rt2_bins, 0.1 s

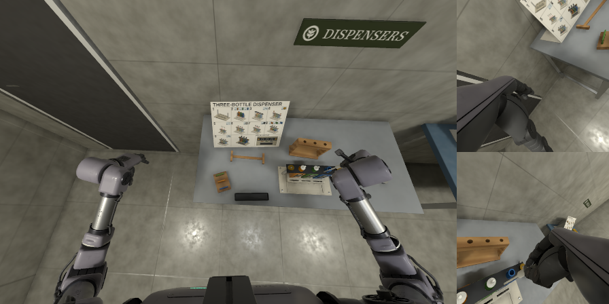R 385 -487 314, 3 -5 -100, 54 -84 6, 0, tips 15 36 124, 21 52 125, 5 51 125, -12 42 56, -28 40 51. L 394 405 240, -22 22 -95, -92 26 28, 96, tips 15 12 123, 26 -105 124, 5 -106 125, -16 -106 122, -40 -102 103. Base. Camera 216 -1 917, 36 -1 -93, -3 -100 0

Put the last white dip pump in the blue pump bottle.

0 128 128 128 128 128 128 255 128 128 128 128 128 128 128 128 128 128 128 128 128 128 128 128 128 128 128 128 128 0 128 128 128 128 128 128 128 128 128 128 128 128 128 128 128 119 109 135
